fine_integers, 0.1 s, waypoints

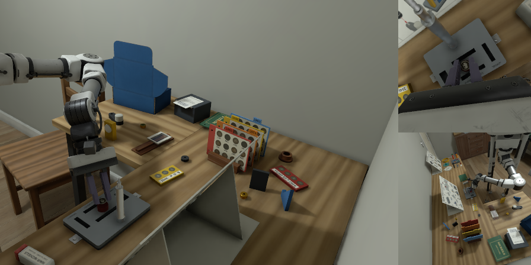R 558 -303 54, 15 -50 -85, -95 -30 0, 20. Base. Camera 552 -963 606, 32 82 -48, 95 -31 9
55840,-30316,5443,22151,-16310,6203,1980,0,0,0

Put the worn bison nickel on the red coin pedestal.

55882,-30176,4946,22252,-16198,6202,0,14,-21,-4
